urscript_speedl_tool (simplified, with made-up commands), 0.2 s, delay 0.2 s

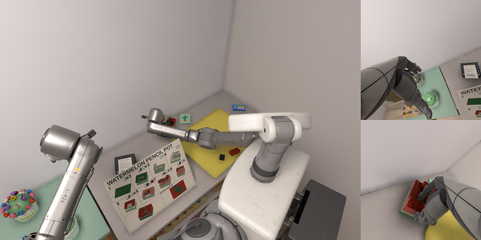R -127 1042 1050, 0 100 0, 38 0 92, 18, tips 14 25 134, 22 70 135, 7 49 67, -11 47 60. L -391 630 458, 0 100 0, 79 0 -62, 104, tips 9 10 133, 25 -112 135, 6 -113 135, -11 -113 131. Base. Camera 1913, -1 68 73, 100 1 0

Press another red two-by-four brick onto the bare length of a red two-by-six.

right: speedl(in_tool([-0.010, 0.000, -0.075, 0.00, -0.01, -0.08]), a=5)
right: rq_move(192)
right: set_thumb([-0.005, -0.004, 0.005])
right: set_index([-0.026, 0.028, 0.000])
right: set_middle([0.000, -0.010, 0.038])
right: set_ring([0.000, -0.012, 0.036])
left: speedl(in_tool([0.000, 0.000, 0.000, 0.00, 0.00, 0.00]), a=5)
left: rq_move(0)
left: set_thumb([0.000, 0.000, 0.000])
left: set_index([0.000, 0.000, 0.000])
left: set_middle([0.000, 0.000, 0.000])
left: set_ring([0.000, 0.000, 0.000])
set_base([0.000, 0.000, 0.00])
